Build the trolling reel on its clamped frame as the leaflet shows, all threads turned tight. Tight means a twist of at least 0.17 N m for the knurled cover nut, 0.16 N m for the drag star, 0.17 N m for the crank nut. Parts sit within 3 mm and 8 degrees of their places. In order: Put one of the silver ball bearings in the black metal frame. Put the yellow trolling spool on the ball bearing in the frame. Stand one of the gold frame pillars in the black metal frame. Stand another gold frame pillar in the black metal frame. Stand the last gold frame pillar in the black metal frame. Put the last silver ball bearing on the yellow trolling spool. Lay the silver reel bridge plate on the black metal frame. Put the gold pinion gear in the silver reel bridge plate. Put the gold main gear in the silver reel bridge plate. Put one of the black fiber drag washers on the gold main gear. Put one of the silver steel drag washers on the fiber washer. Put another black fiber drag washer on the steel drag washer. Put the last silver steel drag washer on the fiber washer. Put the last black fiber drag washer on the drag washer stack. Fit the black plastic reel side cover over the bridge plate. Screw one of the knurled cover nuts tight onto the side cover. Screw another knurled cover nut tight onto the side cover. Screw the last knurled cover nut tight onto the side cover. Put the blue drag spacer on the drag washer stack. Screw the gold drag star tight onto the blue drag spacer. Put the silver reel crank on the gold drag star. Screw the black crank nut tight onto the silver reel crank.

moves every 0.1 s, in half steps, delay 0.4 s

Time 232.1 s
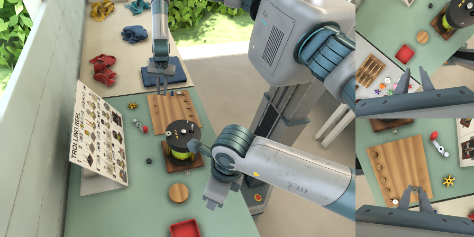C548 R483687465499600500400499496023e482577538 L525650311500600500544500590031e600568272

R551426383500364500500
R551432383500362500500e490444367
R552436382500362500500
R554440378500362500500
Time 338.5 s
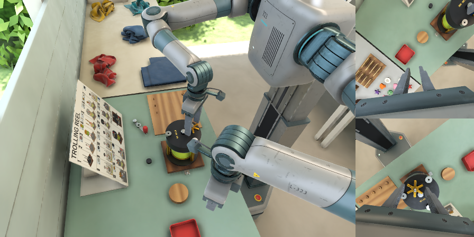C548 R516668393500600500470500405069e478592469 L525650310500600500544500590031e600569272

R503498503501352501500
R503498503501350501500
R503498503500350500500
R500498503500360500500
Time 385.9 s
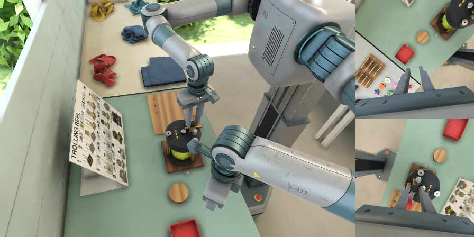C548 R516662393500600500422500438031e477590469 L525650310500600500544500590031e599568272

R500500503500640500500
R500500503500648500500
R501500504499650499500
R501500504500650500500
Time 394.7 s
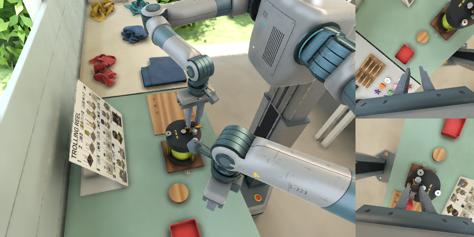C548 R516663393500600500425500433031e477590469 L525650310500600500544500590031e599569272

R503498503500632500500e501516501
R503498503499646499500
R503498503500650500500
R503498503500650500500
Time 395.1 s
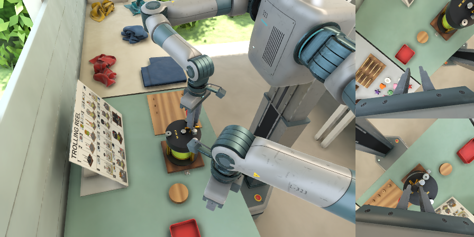C548 R516663393500600500427500431024e477590468 L525650310500600500544500590031e599569272

R503498503500650500500
R503498503500608500500
R503498503500520500500
R503498503500434500510
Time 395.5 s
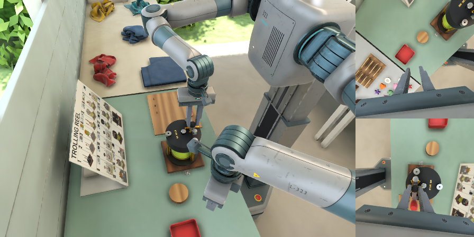C548 R516663393500600500400500507024e478593469 L525650310500600500544500590031e600569272

R503498503500380500507
R503498503500358500500
R503498503500352500500
R500498503500350500500
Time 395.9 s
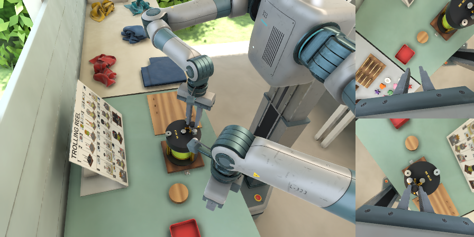C548 R516663393500600500406500535024e478595469 L525650310500600500544500590031e600569272

R500498503500350500500
R500498503499364499500
R503498503499442499500
R501498501500534500487
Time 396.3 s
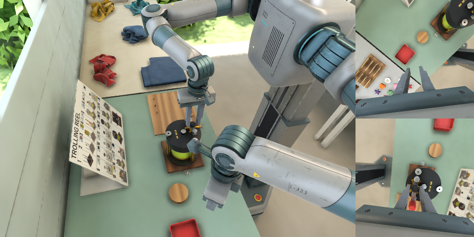C548 R516663393500600500410500456031e477590468 L525650310500600500544500590031e600569272

R501498501500604500500
R501498504500638500500
R503498503500648500500
R501500504500650500500
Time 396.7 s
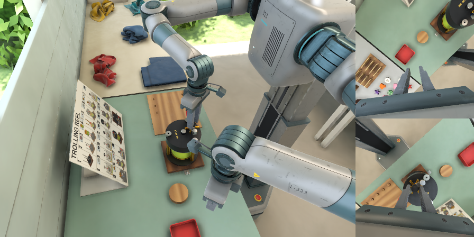C548 R516663393500600500437500422024e477589469 L525650310500600500544500590031e599569272

R503500503500650500500
R503500503500650500500
R503498503500592500500e501512501
R503498503500500500500
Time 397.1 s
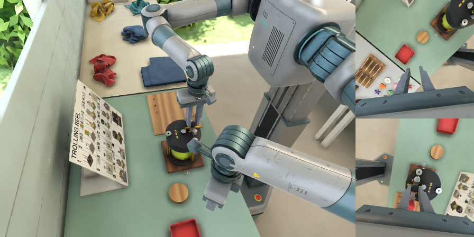C548 R516663393500600500400500490024e478593469 L525650310500600500544500590031e600569272

R503498503500418500510
R503498503500372500507
R500498503499356501500
R500498503499352501500
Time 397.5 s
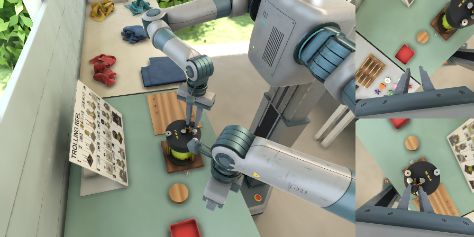C548 R516663393500600500411500545024e478595469 L525650310500600500544500590031e599569272

R500500503500350500500
R501498501500350500500
R501498501500378500500
R503498503500462500500
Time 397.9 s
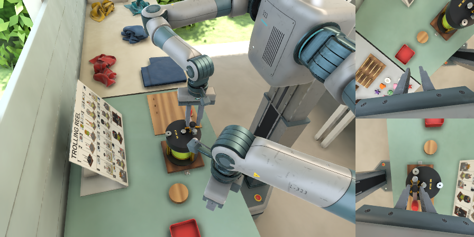C548 R516663393500600500404500472031e477591469 L525650310500600500544500590031e599569272

R503498503500550500487
R501498504500614500500
R501498504500640500500
R501498504500648500500
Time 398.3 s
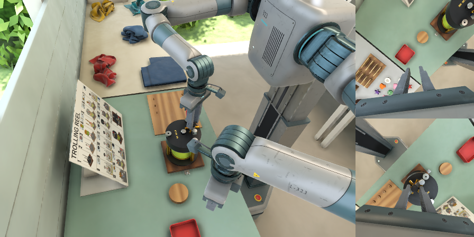C548 R516663393500600500442500418031e477588468 L525650310500600500544500590031e599569272

R501498504500650500500
R503498503500652500500
R503498503500638500500
R503498503500596500500e501512501
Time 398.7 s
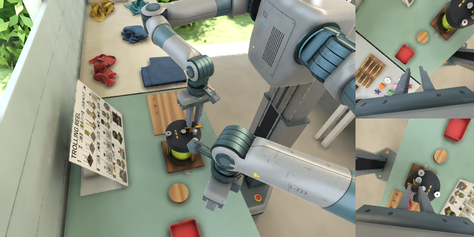C548 R516663393500600500404500474024e478592469 L525650310500600500544500590031e600569272

hold
hold
hold
hold
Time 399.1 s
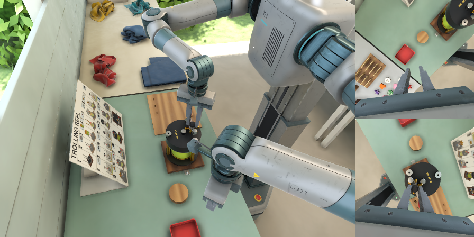C548 R516663393500600500412500548024e478596469 L525650310500600500544500590031e599569272

R503498503500454500510
R503498503500408500507
R501498504500370500500
R500498503499358499500
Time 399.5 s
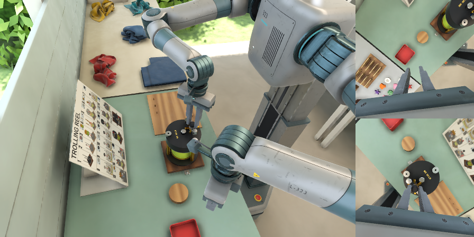C548 R516663393500600500416500555024e478596469 L525650310500600500544500590031e599569272

R500498503499354499500
R501498501500352500500
R501498501500352500500
R501496501500368500500
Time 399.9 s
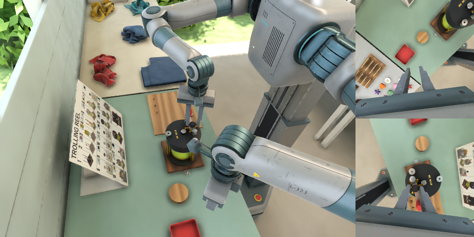C548 R516663393500600500400500498031e478592469 L525650310500600500544500590031e599569272

R503498503500446500500
R503498503500536500487
R501498504500604500500
R501498504500636500500
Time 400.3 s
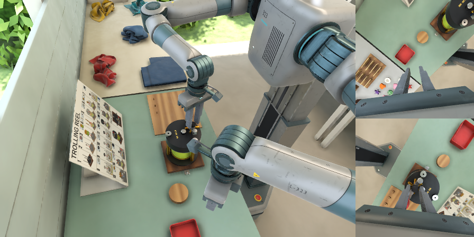C548 R516663393500600500433500426031e477588468 L525650310500600500544500590031e599569272

R501498504500646500500
R501498504500650500500
R501498504500652500500
R501498504500650500500
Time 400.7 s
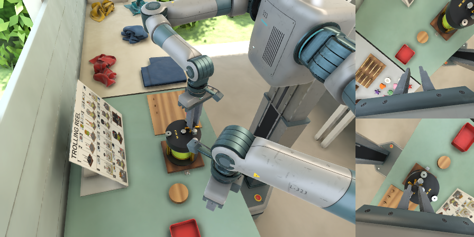C548 R516663393500600500412500453024e477590469 L525650310500600500544500590031e599569272

R501498504500592500500
R503498503500500500500
R503498503500418500510
R503498503500372500507
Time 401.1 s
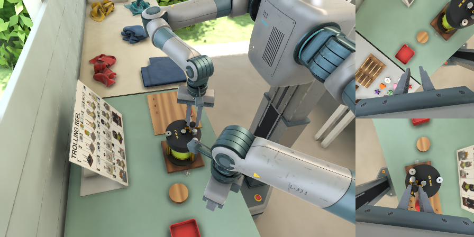C548 R516663393500600500406500535024e478595469 L525650310500600500544500590031e600569272

R501498504500356500500
R501498501499352501500
R501498501500350500500
R503498503500350500500
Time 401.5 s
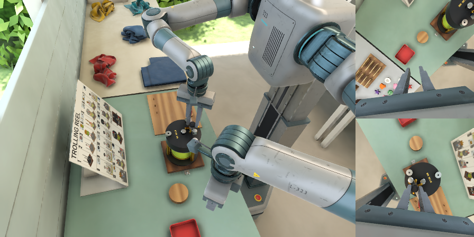C548 R516663393500600500401500517030e478594469 L525650311500600500544500590031e599569272

R501498501500376500500e497476497
R501498504500462500500
R503498503500550500487
R500498503500614500500
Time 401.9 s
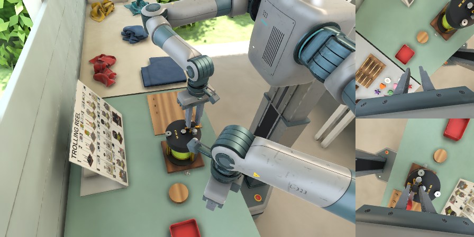C548 R516663393500600500422500438031e477590468 L525650310500600500544500590031e599569272

R503498503500640500500
R503498503500648500500
R503498503500650500500
R503498503500650500500
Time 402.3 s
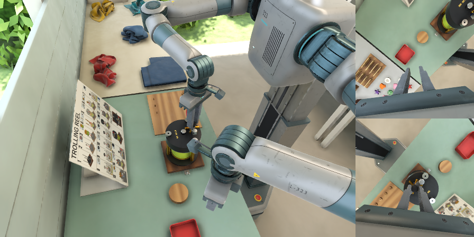C548 R516663393500600500420500440024e477589468 L525650310500600500544500590031e599569272

R503498503500644500500
R503498503499574501500
R503498503499484501510
R503498503500406500507
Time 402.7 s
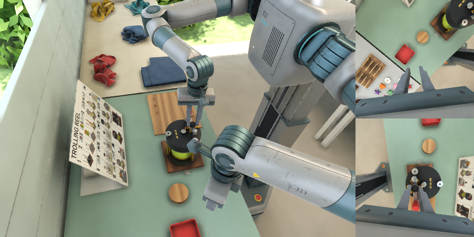C548 R516663393500600500402500519024e478594469 L525650310500600500544500590031e599569272

R500498503500368500500
R500500503500354500500
R500498503500352500500
R501498504500350500500
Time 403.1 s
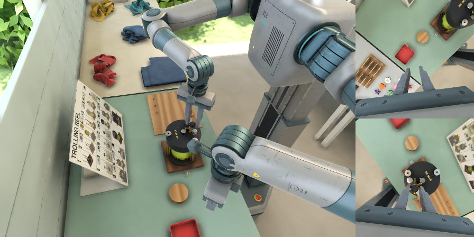C548 R516663393500600500405500532031e478595469 L525650310500600500544500590031e600569272

R503498503500350500500
R501498501500392500500
R503498503500480500500e499490499
R501498501499566499487
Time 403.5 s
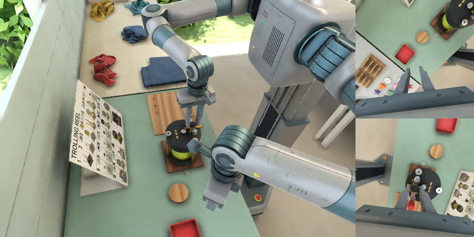C548 R516663393500600500412500452031e477591469 L525650310500600500544500590031e599569272

R501498501500620500500
R501498504500642500500
R501498504500648500500
R503498503500650500500
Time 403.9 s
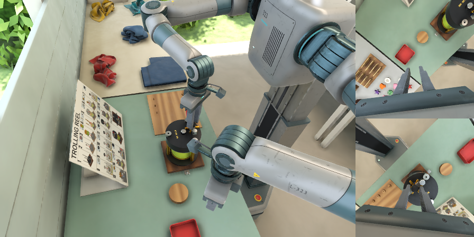C548 R516663393500600500430500429024e477588468 L525650310500600500544500590031e599569272

R503498503500652500500
R503498503500636500500
R503498503500558500500
R503498503500466500510
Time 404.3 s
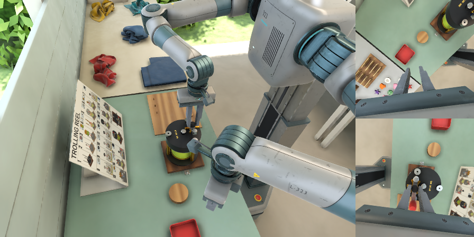C548 R516663393500600500400500502024e478593469 L525650310500600500544500590031e600569272

R503498503500396500507
R501498504500362500500
R501498501500352500500
R500498503500350500500
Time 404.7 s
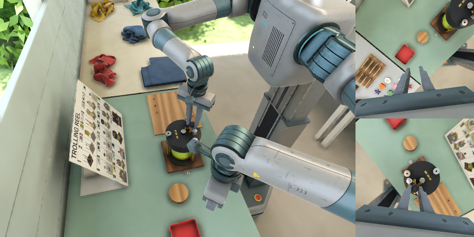C548 R516663393500600500410500544032e478595469 L525650310500600500544500590031e600569272

R501498501499350499500
R501498501499350499500
R501498504500408500500
R501498504500500500500
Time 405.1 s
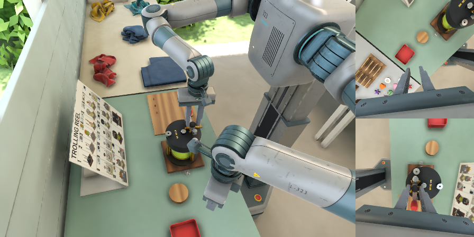C548 R516663393500600500406500467031e478591468 L525650310500600500544500590031e600569272

R503498503500582500487
R501498501500628500500e503520500
R503500503500644500500
R503500503500650500500
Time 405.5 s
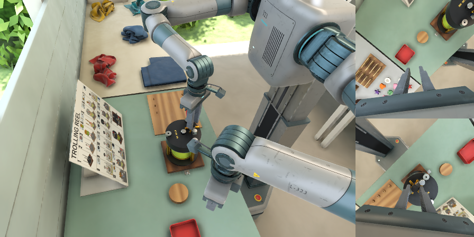C548 R516663393500600500438500422031e477588468 L525650310500600500544500590031e600569272

R503500503500650500500
R503500503500650500500
R501500501500622500500
R501500501500538500500
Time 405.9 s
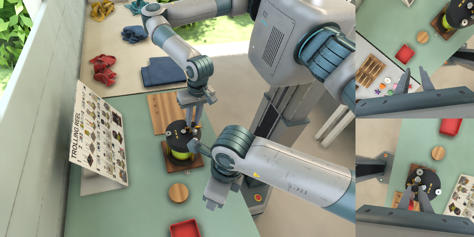C548 R516663393500600500401500485023e478592469 L525650310500600500544500590031e599569272

R501500501500450500510
R501500501499388501508
R501500501499360501500
R503496503500352500500
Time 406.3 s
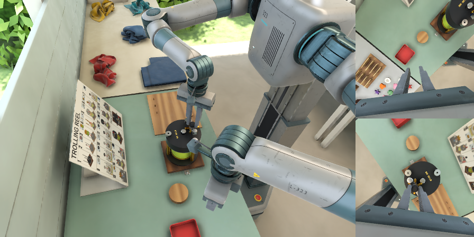C548 R516663393500600500413500549023e478596469 L525650310500600500544500590031e599569272

R501496504500350500500
R501498504500350500500
R500498503500362500500
R501498504500404500500
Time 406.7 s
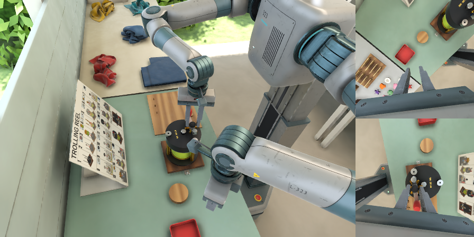C548 R516663393500600500401500483031e478592469 L525650310500600500544500590031e599569272

R503498503
hold
hold
hold
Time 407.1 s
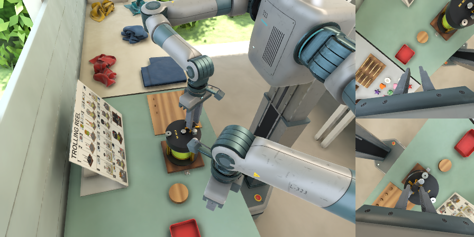C548 R516663393500600500440500420031e477588468 L525650310500600500544500590031e599569272

R501498501500540500487e499498501
R501498501500580500500
R503498503500612500500
R503498503500624500500
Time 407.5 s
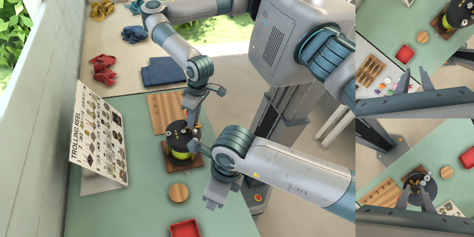C548 R516663393500600500447500415031e477588468 L525650310500600500544500590031e599569272

R503498503500626500500
R503498503500614500500
R503498503500540500500
R503498503500456500510
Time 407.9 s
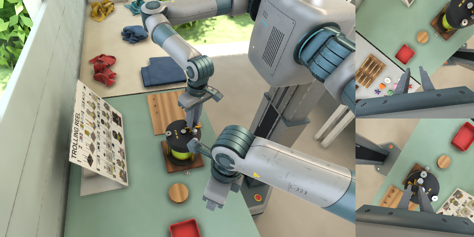C548 R516663393500600500412500452024e477589468 L525650310500600500544500590031e599569272

R503498503500392500507
R500498503500366500500
R500498503500392500500
R500500503499434499500
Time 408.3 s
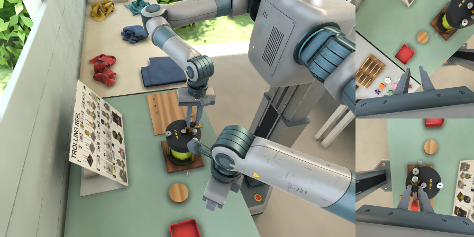C548 R516663393500600500401500483034e478591469 L525650310500600500544500590031e600569272

hold
hold
R503498503
hold
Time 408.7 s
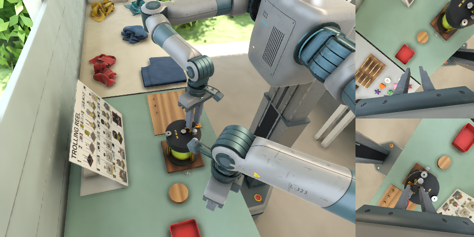C548 R516663393500600500429500429031e477588468 L525650310500600500544500590031e600569272

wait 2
R501498501500500500469
R500498503500506500500
R501498504500534500500
R503498503500564500500
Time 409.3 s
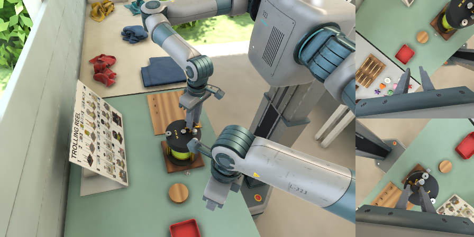C548 R516663393500600500432500427031e477588469 L525650310500600500544500590031e599569272

R503498503500584500500
R503498503500590500500
R503498503500590500500
R503498503500590500500
